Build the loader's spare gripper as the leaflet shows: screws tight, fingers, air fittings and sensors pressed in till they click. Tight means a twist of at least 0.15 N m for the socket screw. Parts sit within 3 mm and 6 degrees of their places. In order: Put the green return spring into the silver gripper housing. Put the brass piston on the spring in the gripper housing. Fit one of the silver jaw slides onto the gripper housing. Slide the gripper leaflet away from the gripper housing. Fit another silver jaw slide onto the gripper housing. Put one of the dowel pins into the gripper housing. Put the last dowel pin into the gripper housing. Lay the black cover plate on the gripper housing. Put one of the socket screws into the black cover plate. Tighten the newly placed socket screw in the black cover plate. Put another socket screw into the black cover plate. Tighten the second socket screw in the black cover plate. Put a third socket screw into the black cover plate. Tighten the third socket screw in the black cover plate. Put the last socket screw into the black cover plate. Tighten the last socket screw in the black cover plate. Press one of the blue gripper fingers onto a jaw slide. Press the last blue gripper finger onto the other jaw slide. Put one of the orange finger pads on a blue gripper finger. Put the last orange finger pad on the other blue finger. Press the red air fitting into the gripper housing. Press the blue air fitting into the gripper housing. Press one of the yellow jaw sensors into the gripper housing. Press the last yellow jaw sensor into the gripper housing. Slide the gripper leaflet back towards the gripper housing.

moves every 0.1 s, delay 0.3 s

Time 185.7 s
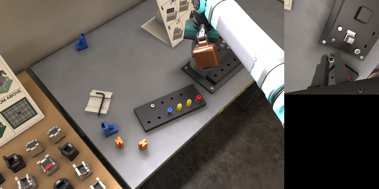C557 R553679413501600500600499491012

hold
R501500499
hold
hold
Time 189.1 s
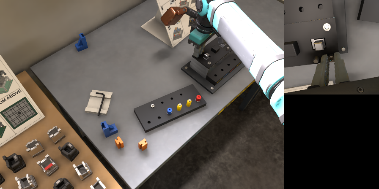C557 R555686416499600499425499434012

R500501498500572499500
R500501498500572499500
R500501498499572500500
R500501498499572500500
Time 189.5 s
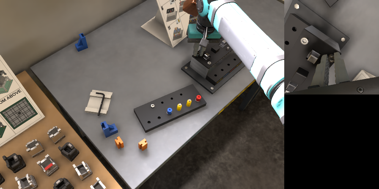C557 R555686416499600500402499520012

R500501498499572500500
R500501498499572500500
R500501498499572500500
R500501498499572500500
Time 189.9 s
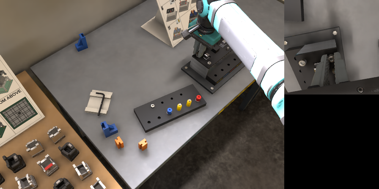C557 R555686416499600501447499585012

R500501498499572500500
R500501498499572500500
R500501498499572500500
R500501499499568500500
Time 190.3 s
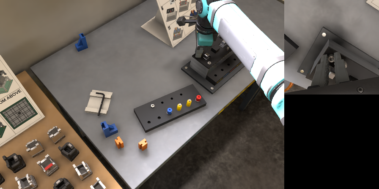C557 R555686416500600501516499599012

R500501499499550500500
hold
hold
hold
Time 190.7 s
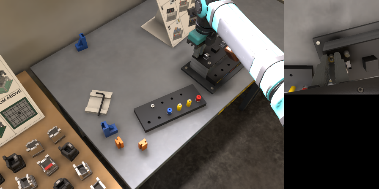C557 R555686416501600501585499552012

hold
hold
R500498499
hold
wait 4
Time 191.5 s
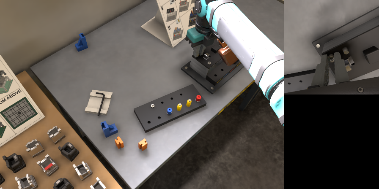C557 R555686416501600500589499545012

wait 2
R500499499501491500510
R500500499501479500507
R500500499500460500500
R500500499500444500500
R500499499500434500500
R500498498500429500500
R500498498500429500500
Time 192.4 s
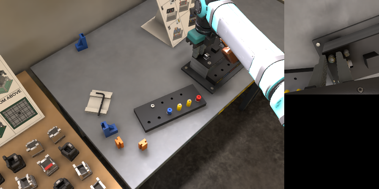C557 R555686416501600500574499567019

R500498498500428500500
R500498499501429501500
R500498499501428501500
R501497498501429501500
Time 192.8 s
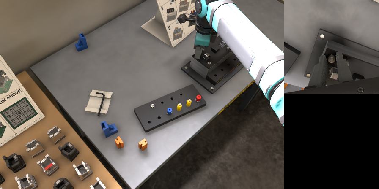C557 R555686416500600500504500600019

R501498498501428500500
R501498498501429500500
R500498499500429500500
R500498499500429500500
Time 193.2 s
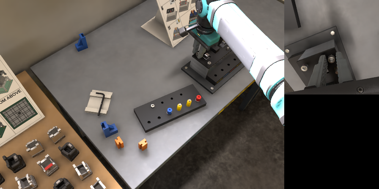C557 R555686416499600500437499578019

R500498499500428500500
R500498498500428501500
R500497498500428501500
R500498499500429501500
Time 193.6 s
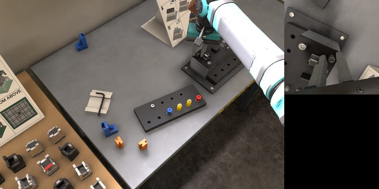C557 R555686416500600500400500508019

R501498499500429500500
R501498499500429500500
R501498498500429500500
R500498499500429500500
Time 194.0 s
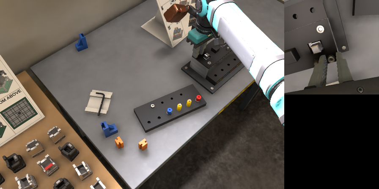C557 R555686416500600499427499432019

R500498499500428500500
R500498499499428500500
R500498499499428500500
R500498499499429500500
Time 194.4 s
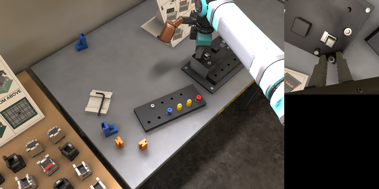C557 R555686416500600500499500400019

R500498499500429500500
R501498499500429500500
R501498498500432500500
R500498499500451499500
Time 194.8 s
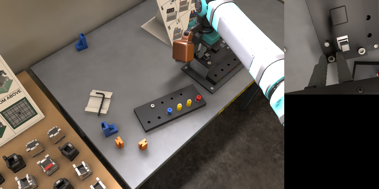C557 R555686416500600500579499439019

R500498499
R500498499500491499500
hold
R500498498500500500500
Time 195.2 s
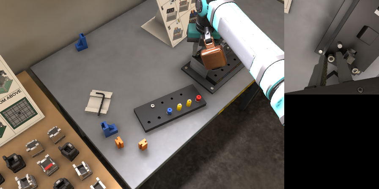C557 R555685416500600500600500500019

hold
R500499498500506500481
R500499499500515500500
R500499499500530500500
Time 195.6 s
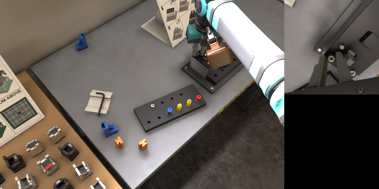C557 R555685416501600500600499508019

R500499499500548500500
R501499499501562500500
R501499499501569500500
R501499499501571500500
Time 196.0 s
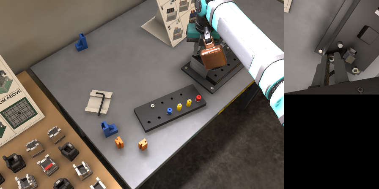C557 R555685416501600500598499481011

R501499499500571500500
R501499499500572500500
R501499498501571500500
R501499498501572500500
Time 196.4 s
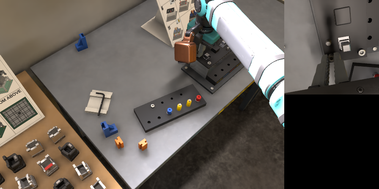C557 R555685416501600499563499422011

R501499498501571500500
R501499498500572500500
R501499498500571500500
R501499498500572500500
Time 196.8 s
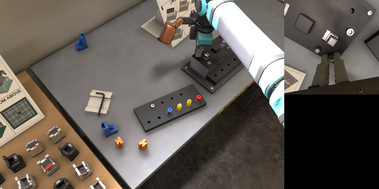C557 R555685416500600499476499403011

R501499498501571500500
R501499498500572499500
R501499498500571499500
R500499498500572499500
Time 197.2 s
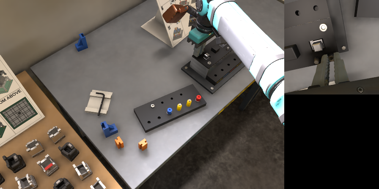C557 R555685416499600499418499442011

R500499498500571499500
R500499498500572500500
R500499498500571500500
R500499498500572500500
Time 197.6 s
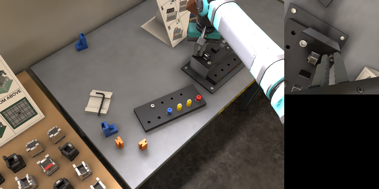C557 R555685416499600500405499530011

R500499498500571500500
R500499498499572500500
R500499498499571500500
R500499498499572500500
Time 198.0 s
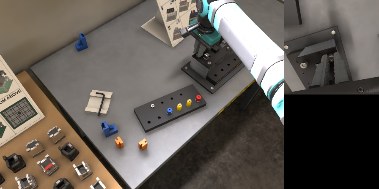C557 R555685416499600501448499585011

R500499498500571500500
R500499499500572500500
R500499499500571500500
R500499499499559501500
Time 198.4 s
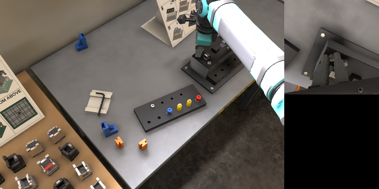C557 R555686416500600501536499593011

R500499499500537501500
R500499499500517501500
hold
R500499499500501500500
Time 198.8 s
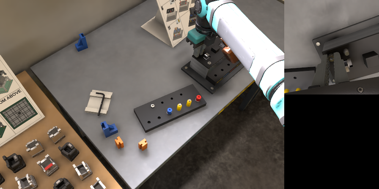C557 R555686416501600500588499548011

hold
R500499499500498500510
R500499499500490500508
R500498499500479500500
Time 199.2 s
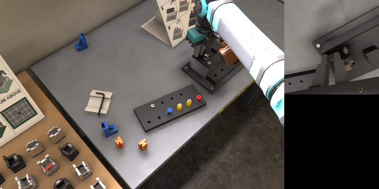C557 R555686416501600500590499544011

R500498498500460500500
R500498499500445500500
R500498499500434500500
R500498499500430500500
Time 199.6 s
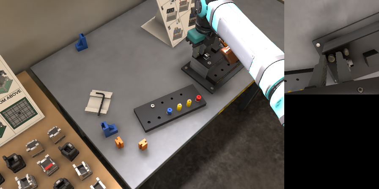C557 R555686416501600500579499561019

R500498498501428500500
R500498498501428500500
R500499498501428500500
R500499499500429500500
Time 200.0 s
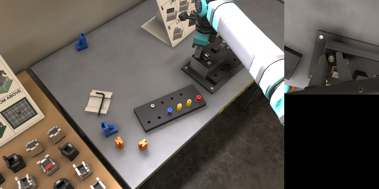C557 R555686416500600500524500597019

R500499499500429500500
R500498499500429501500
R501498498500428501500
R501498498500428501500
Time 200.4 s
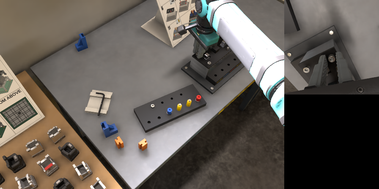C557 R555686416500600500446500584019

R501498498501428500500
R500498499501428501500
R500498499500429501500
R500499499500429501500
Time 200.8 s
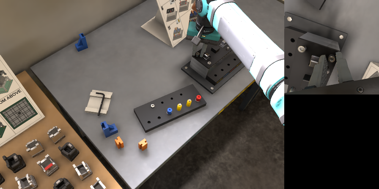C557 R555686416500600499400500507019

R501499499500429500500
R501498498500428500500
R501498498500428500500
R500498499500428500500
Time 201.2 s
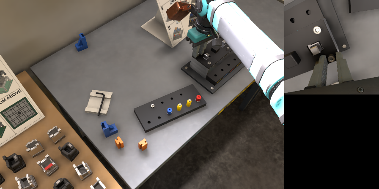C557 R555686416499600499420499440019

R500499499500429500500
R500498499500429500500
R500499499499429500500
R500498499499428500500
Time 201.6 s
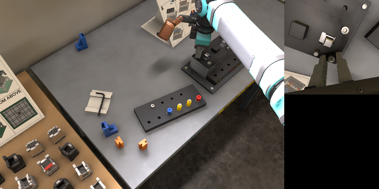C557 R555686416500600500489500401019

R500499499499428500500
R500498499500428500500
R501498498500429500500
R500498499500432500500
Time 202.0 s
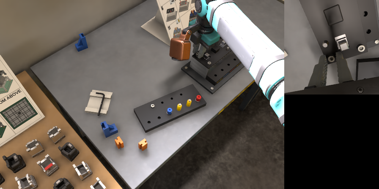C557 R555686416501600500565499424019

R500499499500451499500
R500499499
hold
hold
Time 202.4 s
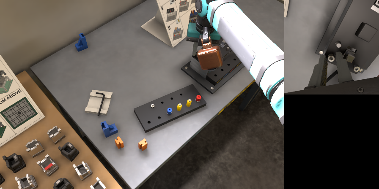C557 R555686416500600500600500501019

R500498498500500500500
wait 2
R500498499500510500481
R501498499500522500500
R500499499500541500500
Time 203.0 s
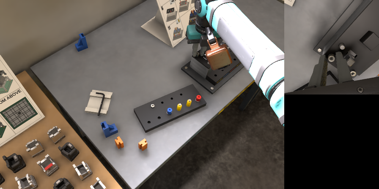C557 R555686416501600500600499508019

R500499499500555500500
R500499499500566500500
R501499499501570500500
R501499499501571500500
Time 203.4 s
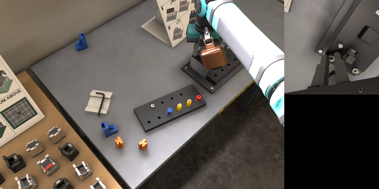C557 R555686416501600500599499488012

R501499499501571500500
R501499498500572500500
R501499498501572500500
R501499498501572500500
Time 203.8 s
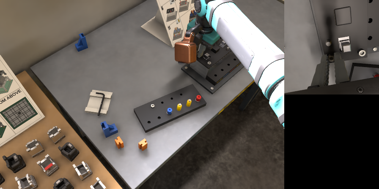C557 R555686416501600499555499417012

R501499498501571500500
R501499498500571500500
R501499498500571500500
R501499498500572500500
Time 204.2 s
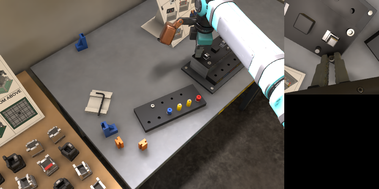C557 R555686416500600499477499403012

R501499498500572500500
R501499498500572500500
R500499498500571499500
R500499498500571499500
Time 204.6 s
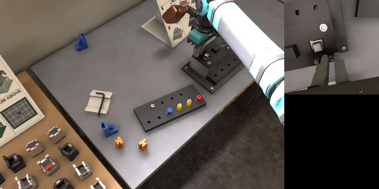C557 R555686416499600499419499442012

R500499498500571499500
R500499498500572500500
R500499498500572500500
R500499498500572500500
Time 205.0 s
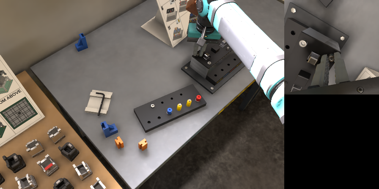C557 R555686416499600500402499519012

R500499498500571500500
R500499498500571500500
R500499498499571500500
R500499498499572500500
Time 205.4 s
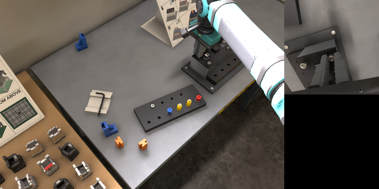C557 R555686416499600501447499585012

R500499498499572500500
R500499499500572500500
R500499499500567501500
R500499499500548501500
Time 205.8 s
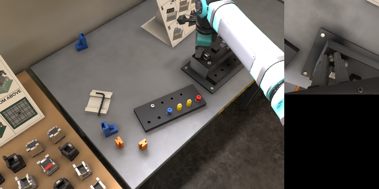C557 R555686416500600501526499597012

R500499499500526501500
hold
hold
R500499499500501500500
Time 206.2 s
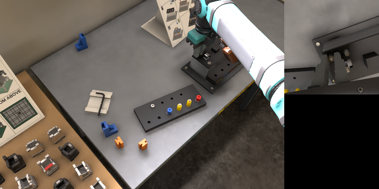C557 R555686416501600501587499549012

hold
hold
hold
R500499499500490500510
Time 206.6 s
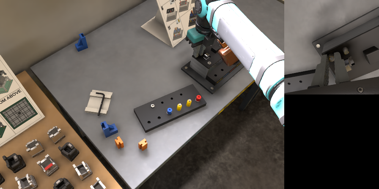C557 R555686416501600500589499545012

R500499499500478500507
R500498499500459500500
R500498499501444500500
R500498498501434500500
